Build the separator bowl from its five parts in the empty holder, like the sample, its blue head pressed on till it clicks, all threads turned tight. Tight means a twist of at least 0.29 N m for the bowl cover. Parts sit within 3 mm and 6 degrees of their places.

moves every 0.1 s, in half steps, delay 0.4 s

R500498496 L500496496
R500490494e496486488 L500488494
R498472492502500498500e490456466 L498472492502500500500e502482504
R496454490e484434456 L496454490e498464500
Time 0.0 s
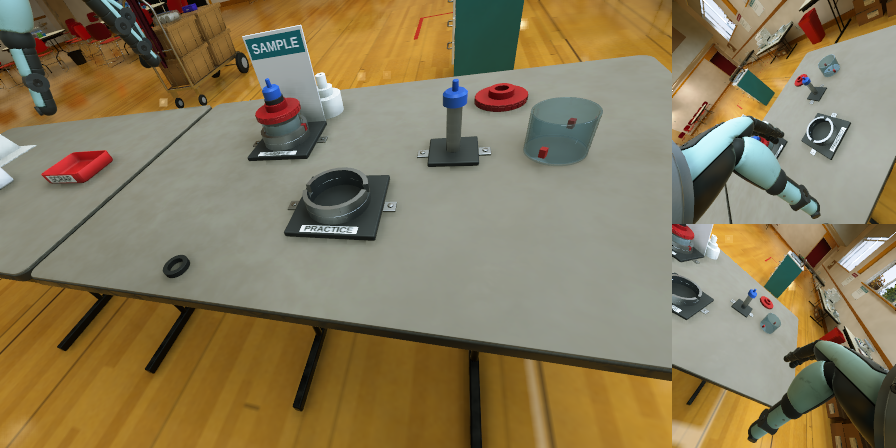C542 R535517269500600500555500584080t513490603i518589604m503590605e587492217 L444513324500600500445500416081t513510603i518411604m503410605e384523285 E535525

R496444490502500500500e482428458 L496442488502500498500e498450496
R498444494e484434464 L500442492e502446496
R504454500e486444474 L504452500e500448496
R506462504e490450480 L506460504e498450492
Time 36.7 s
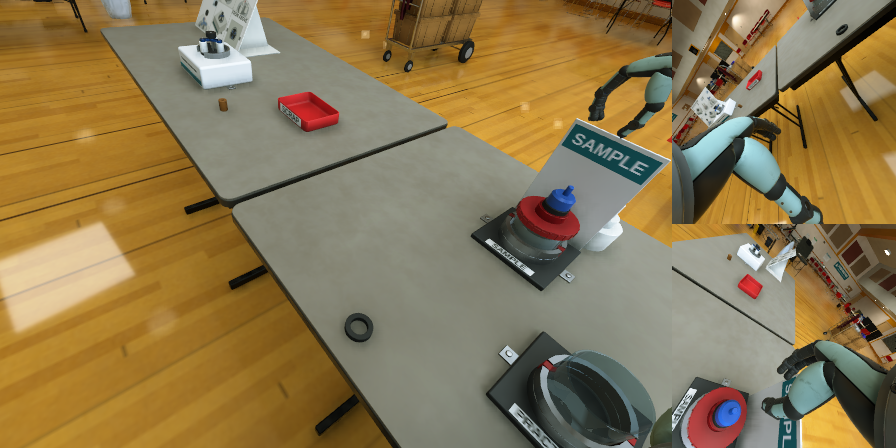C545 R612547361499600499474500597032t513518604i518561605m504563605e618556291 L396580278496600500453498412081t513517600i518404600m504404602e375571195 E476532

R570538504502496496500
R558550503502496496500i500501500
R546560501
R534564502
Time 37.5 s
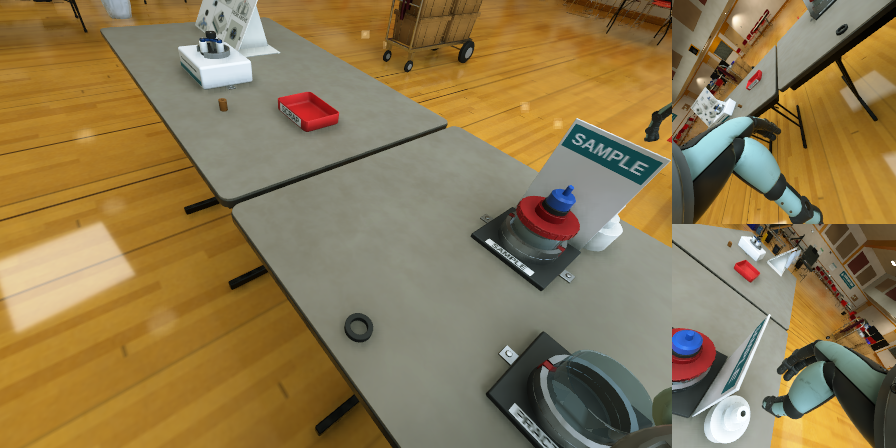C545 R644556366499600500466499594033t513516604i518562605m504563605e614544295 L396580278496600500453498412081t513517600i518404600m504404602e375571195 E476532

R502552498
R500542498
R498522496
hold
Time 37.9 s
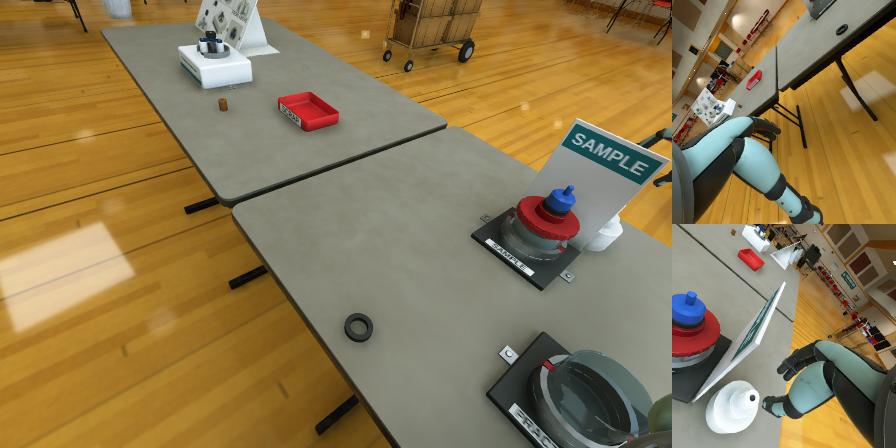C545 R650573367499600500465500594034t513516604i518563605m504563605e615551294 L396580278496600500453498412081t513517600i518404600m504404602e375571195 E476532

hold
hold
hold
R498496498
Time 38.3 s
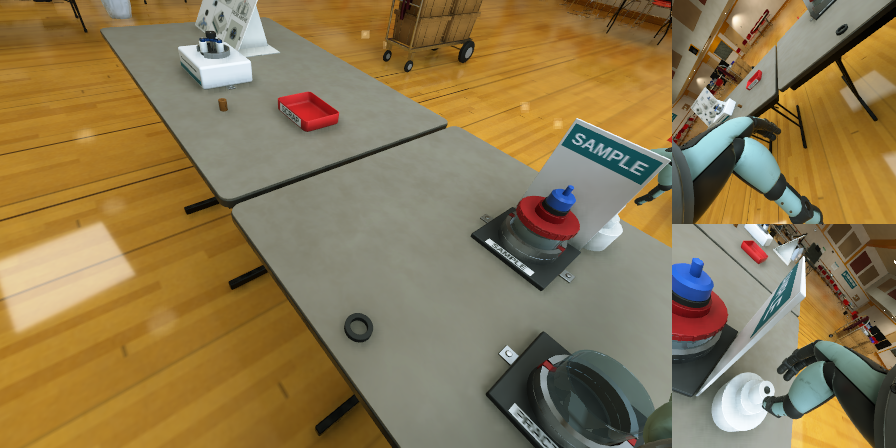C545 R650583367500600500466500594034t513516604i518563605m504563605e616558292 L396580278496600500453498412081t513517600i518404600m504404602e375571195 E476532

R496496498
hold
hold
hold
R498506496
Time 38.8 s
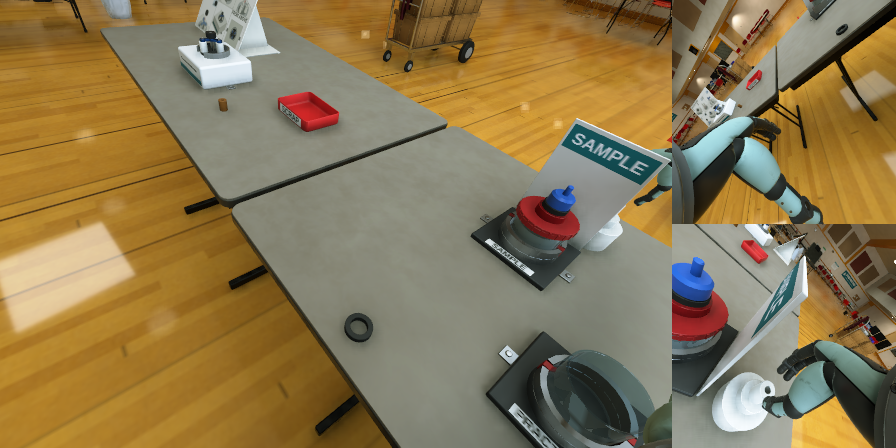C545 R650583367500600500466500594034t513516604i518563605m504563605e616559292 L396580278496600500453498412081t513517600i518404600m504404602e375571195 E476532

R498518496
R498530496
R498532498
R500526498
R500518496
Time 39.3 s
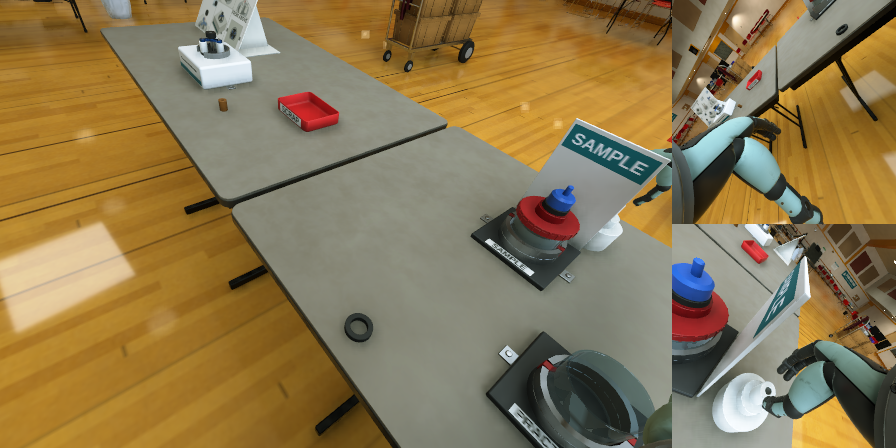C545 R650583367500600500466500594034t513516604i518563605m504563605e616560292 L396580278496600500453498412081t513517600i518404600m504404602e375571195 E476532

R498508496
hold
hold
Rt500505500i500495500m500495500
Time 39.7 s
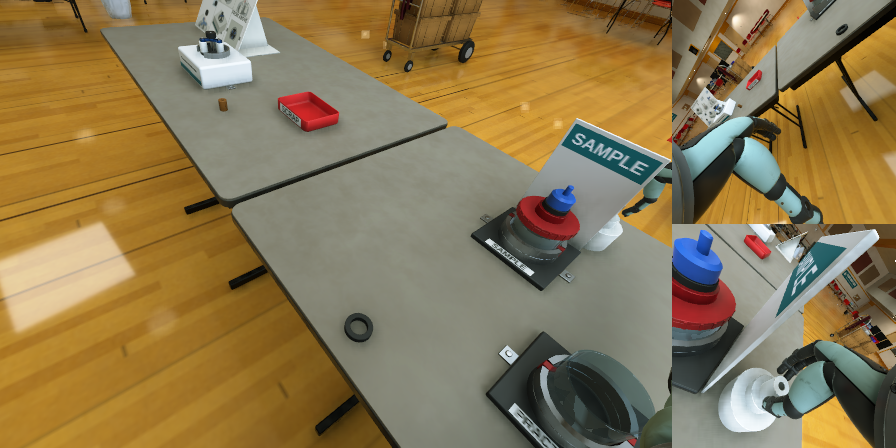C545 R650591367500600500466500594034t513516604i518563605m504563605e616564291 L396580278496600500453498412081t513517600i518404600m504404602e375571195 E476532

Ri500490500
Rt500505500i500495500m500495500
Rt500504500i500495500m500495500
Rt500504500i500497500m500495500
Rt500504500
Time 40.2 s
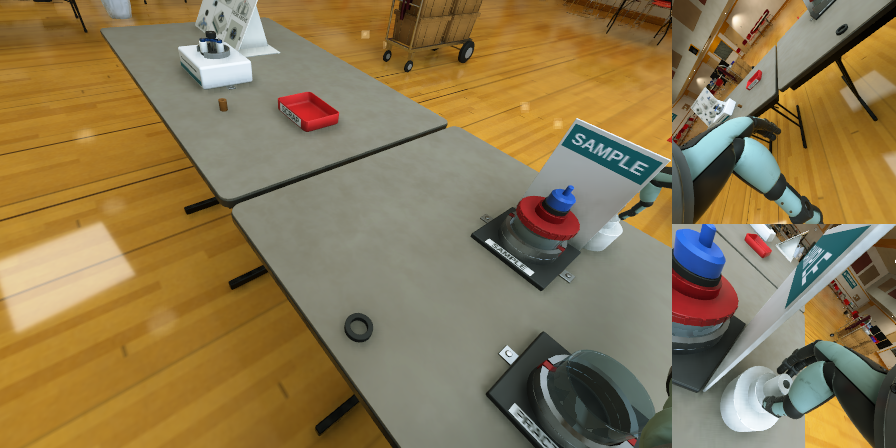C545 R649592367500600500466500594032t513517604i518562605m504562605e616565291 L396580278496600500453498412081t513517600i518404600m504404602e375571195 E476532

Rt500507498i500495498m500497498
Rt502523491i499485494m500493496
R500486496t504533484i499478490m500489494
R500466494t503530486i499481492m501489496
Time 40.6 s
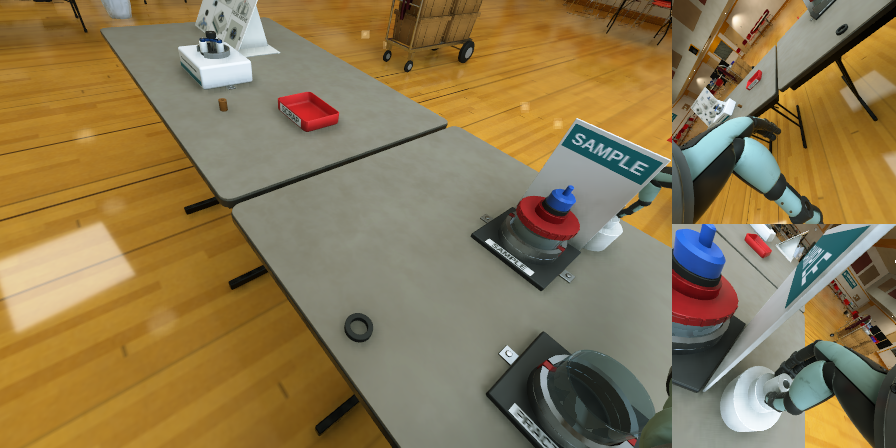C545 R649592367500600500466500594021t513522604i518555606m504556606e616565291 L396580278496600500453498412081t513517600i518404600m504404602e375571195 E476532

R507446482t502527488m501489496
R520428463t501520492i501485495m501491497
R529418448t501521492
R533420442
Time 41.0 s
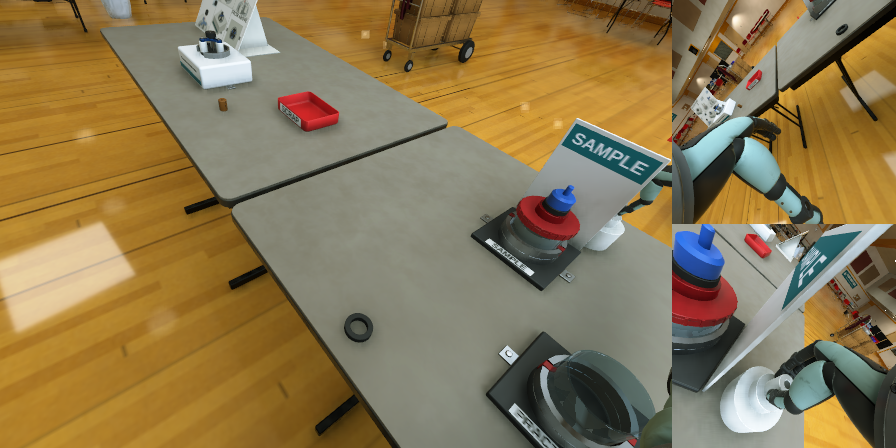C545 R650592367500600500466500594016t513526604i517553605m503555605e616565291 L396580278496600500453498412081t513517600i518404600m504404602e375571195 E476532

R529432446
R520448459t502519493i499487495m500492497
R511466475t502517494i499489496
R503482488t502515495i499490497m500493498
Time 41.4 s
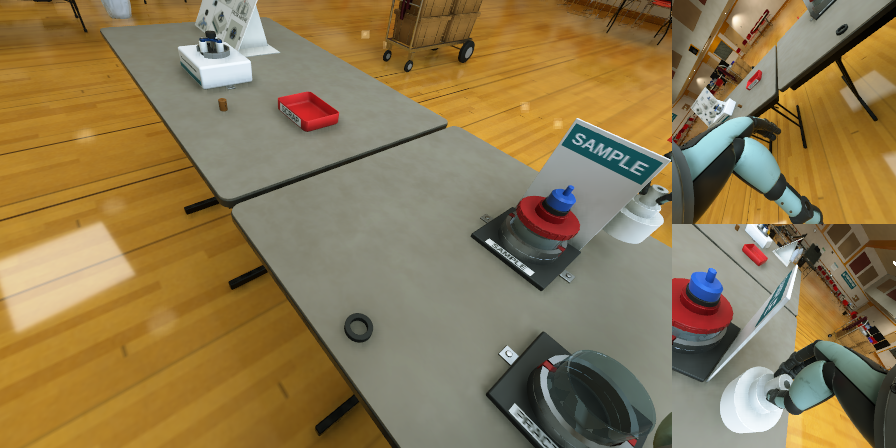C545 R655576359500600500466499594016t513525604i518552605m503555605e619557288 L396580277496600500453498412081t513517600i518404600m504404602e375571195 E476532

hold
hold
Rt501514496i499490497
Rt501513496i499491497m501494497
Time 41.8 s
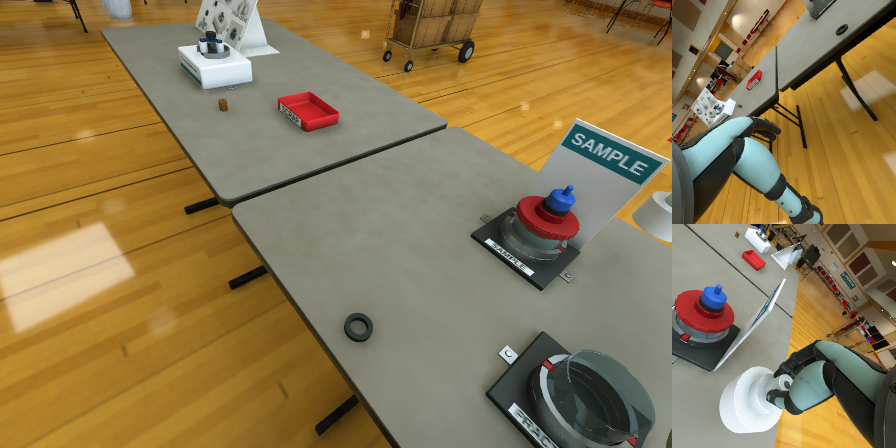C545 R660567352500600500466500594016t513525604i518552605m503555605e621550285 L396580278496600500453498412081t513517600i518404600m504404602e375571195 E476532

B497500496
Ri500492497m501495498 B489500483
Rt501516495i500491497m501494498 B477499465
R503494488t501518494i500489496m500493497 B467499450
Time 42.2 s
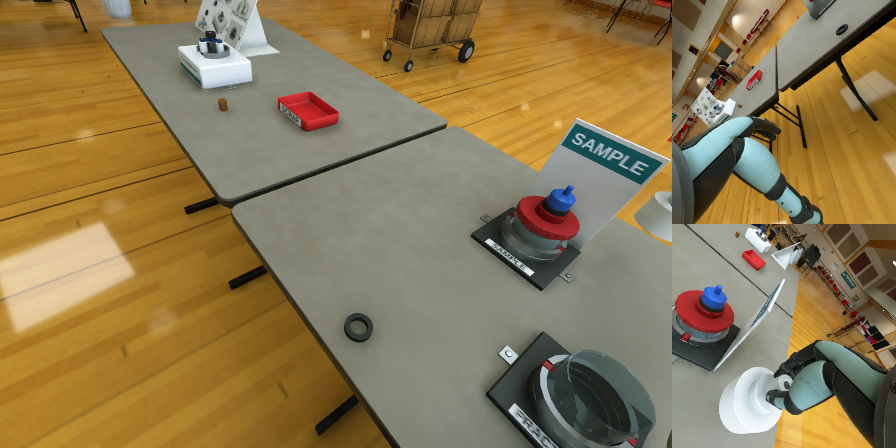C545 R660567352500600500466500594016t513524604i518552605m503555606e621549285 L396580278496600500453498412081t513517600i518404600m504404602e374571195 E476532

Rt501519493i499488496m500492497 B462500442
B462500441
Rt502519493 B465500446
B474500459
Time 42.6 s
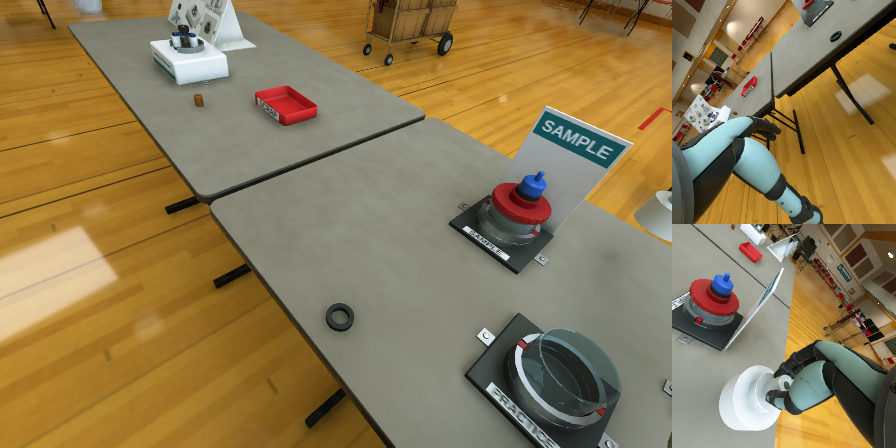C545 R661567351500600500466501594017t513524604i518552605m504555605e623549283 L397580277497600500453498412081t513517600i518404600m504404602e376570193 E476532

B485500477
B493498488
Rt502518494 B491494482
B484488466
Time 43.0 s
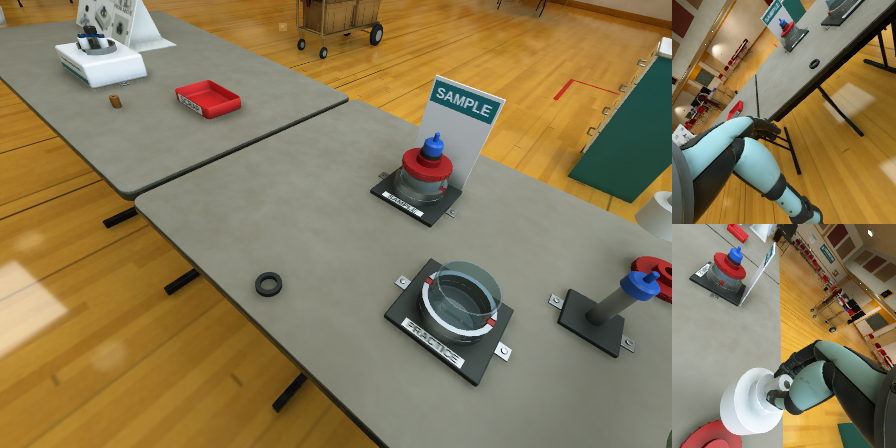C545 R659568353499600500466500594016t513525604i518552605m503555605e618550289 L395579278496600500453498412081t513517600i518404600m504404602e373571195 E476532

Rt502517494i499489496 B477484451
Rt502516495m501493497 B472481442
Ri499490496 B470480440
Rt502515495 B473482446
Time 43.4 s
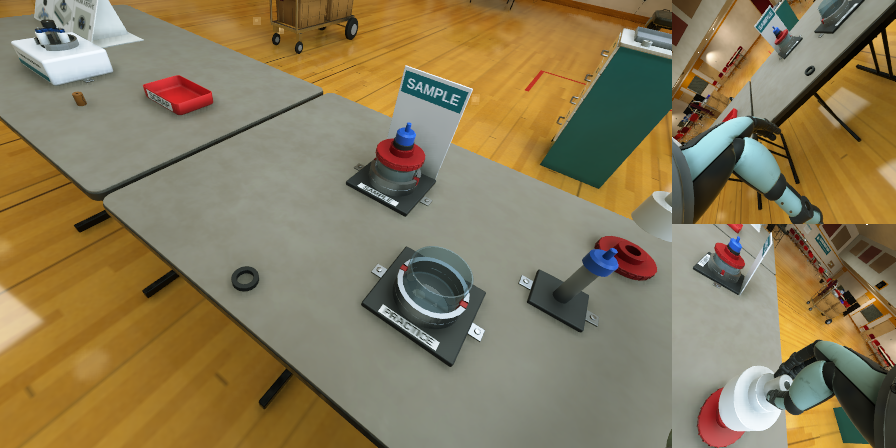C545 R660567352500600499466501594016t513525604i518552605m503555605e621549286 L396581278497600500453498412081t513517600i518404600m504404602e376571193 E476532

Rt502516495 B479486457
Rt502518494i500489496 B488491473
Rt502521492i500487495m500492497
hold
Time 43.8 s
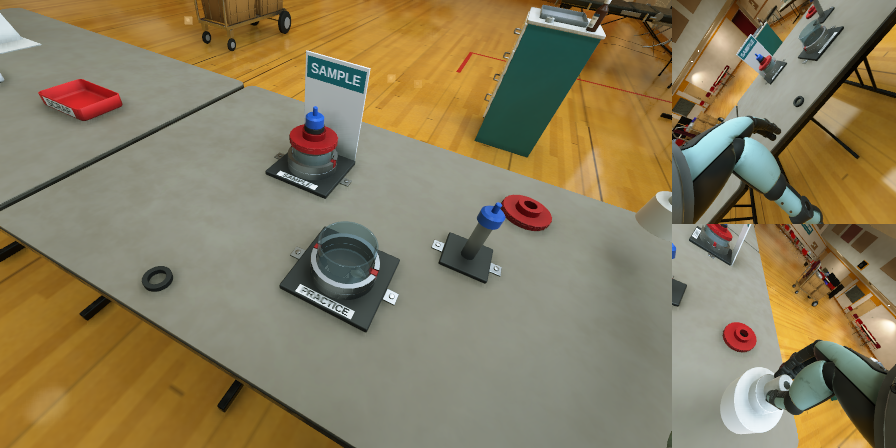C545 R660568352499600500466499594016t513524604i517552605m504555605e617549289 L396579277496600500453498412081t513517600i518404600m504404602e372571193 E476532

hold
hold
hold
hold
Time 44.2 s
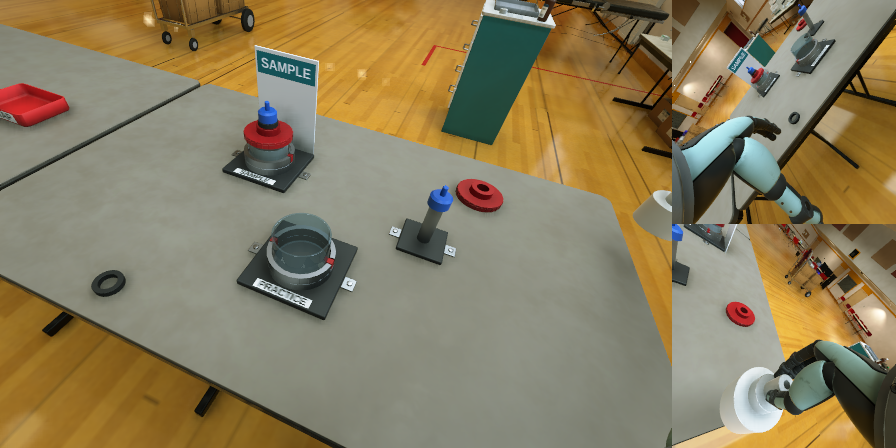C545 R659568353500600500466500594016t513525604i518552605m504555605e620550286 L395580278496600500453498412081t513517600i518404600m504404602e374571196 E476532

hold
Rt502519493i499488496
hold
hold
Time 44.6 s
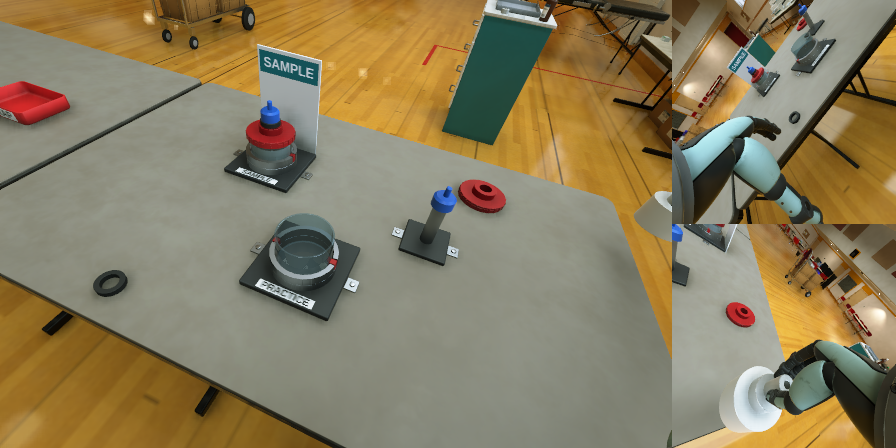C545 R660567352500600500466500594016t513525604i518552605m503555605e621549285 L396579278496600500453498412081t513517600i518404600m504404602e374571195 E476532

R478494493500498500500t501518494i499488496
R451494489500494500500
R425494482500490500500t501517494i499489496m501493497
R405494479502486500500
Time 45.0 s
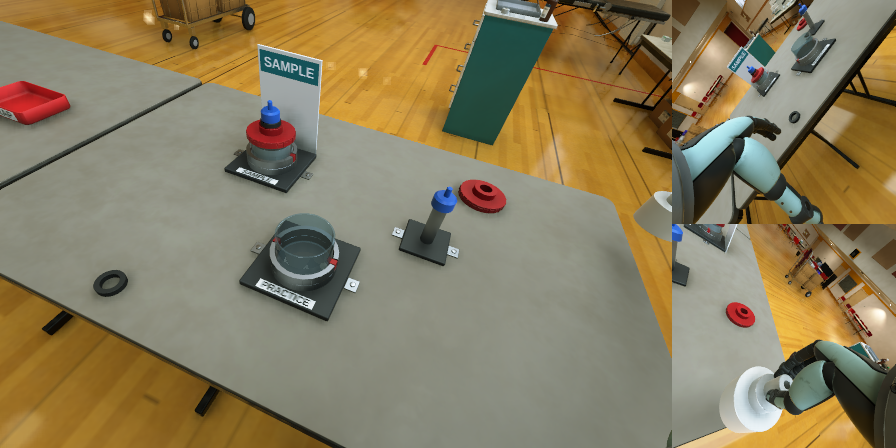C545 R660567352500600500466500594016t513525604i518552605m503555605e621549285 L396580278496600500453498412081t513517600i518404600m504404602e375571195 E476532

R392494476500486502500t501516495
R388494476500484504500
R390494476500484504500t502517494m500493497
R390494476498484504500e503522476
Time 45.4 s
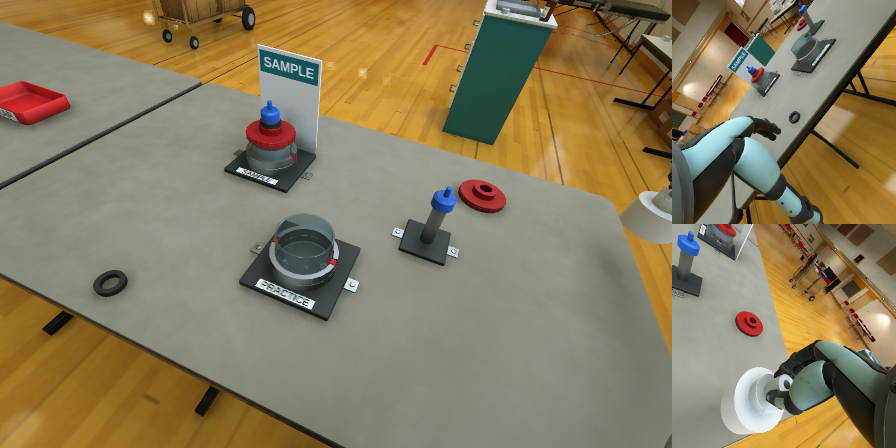C545 R648567350501600501461500592016t513525604i518552605m504555605e623561282 L396580278496600500453498412081t513517600i518404600m504404602e374571195 E476532

R391494478498484504500e499518488
R391494480500484502500t502520493i499488496m500492497
R391496482500484502500t502521492
R389494482500484504500i500487495
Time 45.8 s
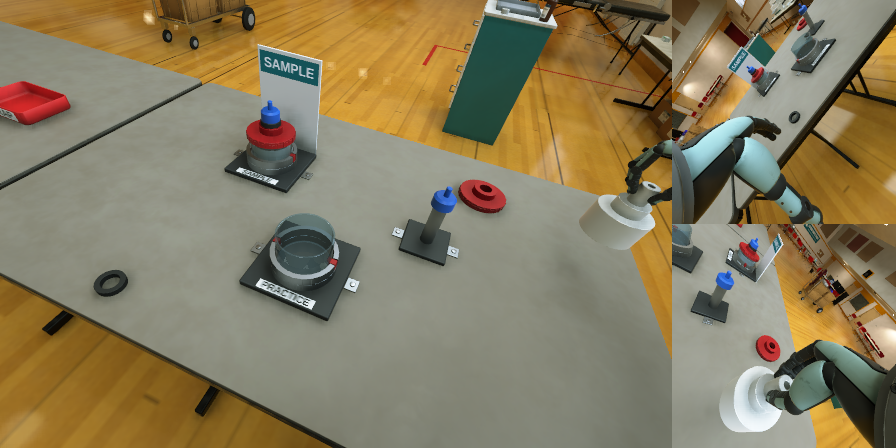C545 R625567344501600501451499587016t513524604i518552605m504555605e625572274 L396580278496600500453498412081t513517600i518404600m504404602e375571195 E476532

R389494484500484504500t502520493i500487495e495498514
R391494486500484502500e493496522
R391494488500484502500t502519493i499488496e492488529
R389492492500486502500e490484535
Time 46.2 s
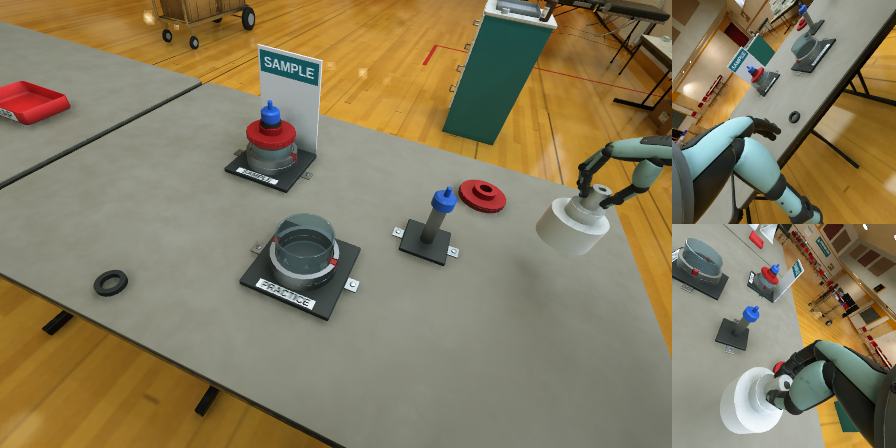C545 R601566339501600501442500581016t513525604i517552605m503555605e626574271 L396580278496600500453498412081t513517600i518404600m504404602e375571195 E476532

R390492494500486502500t502518494i499489496e488478541
R390494494500484502500t502517494i499490496m500493497e485474547
R390494496502484502500e481470551
R390494498502484502500t501516495e477464553
